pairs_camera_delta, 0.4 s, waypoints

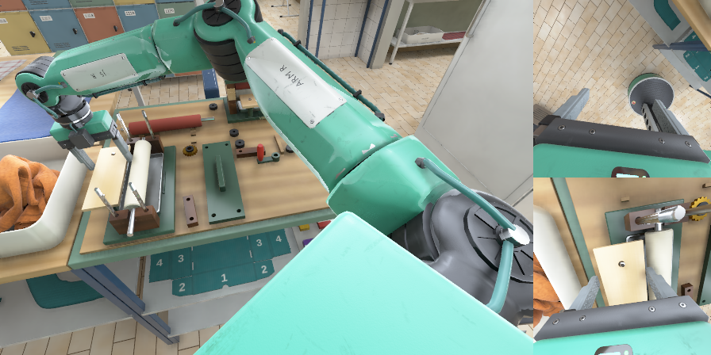R -388 -43 644, 10 66 74, 97 -24 8, 81. L -596 240 94, 0 68 73, 72 -51 47, 110. Base. Head -44 47. Camera 534, 0 -68 -73

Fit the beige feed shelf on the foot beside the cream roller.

R: position x=+5 y=-12 z=-12 rotation rx=-0.1 ry=-0.5 rz=-0.1 grip=-3 | L: position x=+0 y=+0 z=+0 | base forward=+0 left=+0 turn_left=+0.0
